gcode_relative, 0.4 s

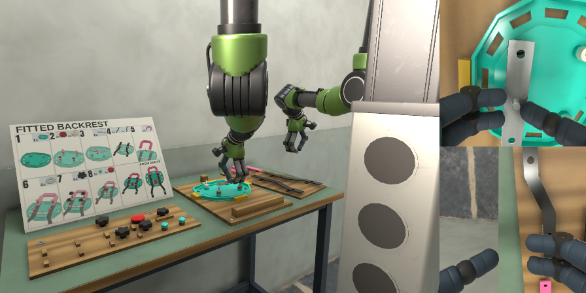R 448 -381 116, 1 -5 -100, -14 99 -5, 24, tips 0 -21 129, 12 20 131, -12 20 131. L 436 -42 57, 5 0 -100, 100 2 5, 12, tips 0 15 129, 12 -14 131, -12 -14 130. Base. Camera -286 511 355, 81 -56 -19, -57 -82 0

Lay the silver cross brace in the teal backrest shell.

T1 G91 G1 X0.0 Y0.0 Z0.0 A0.0 B0.0 C0.0 S24.0
T2 G91 G1 X0.4 Y3.3 Z-5.8 A0.1 B0.1 C-0.5 S0.0
